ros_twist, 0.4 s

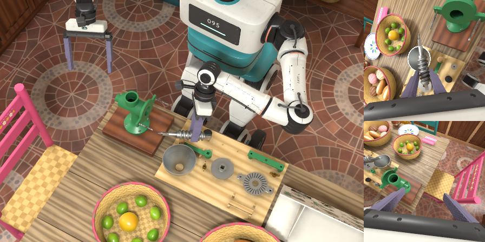R 477 -293 279, 43 25 -87, 44 -90 -5, 128. L 456 121 178, 38 4 -93, -74 -59 -32, 35. Base. Camera 1127 524 1664, -41 -27 -87, -55 84 -1

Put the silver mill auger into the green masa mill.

right_twist: {linear: {x: 0.000, y: 0.000, z: 0.000}, angular: {x: 0.00, y: 0.00, z: 0.00}}
right_gripper: {position: 0.128}
left_twist: {linear: {x: -0.031, y: -0.083, z: -0.011}, angular: {x: 0.43, y: -0.06, z: -0.94}}
left_gripper: {position: 0.025}
cmd_vel: {linear: {x: 0.000, y: 0.000}, angular: {z: 0.000}}
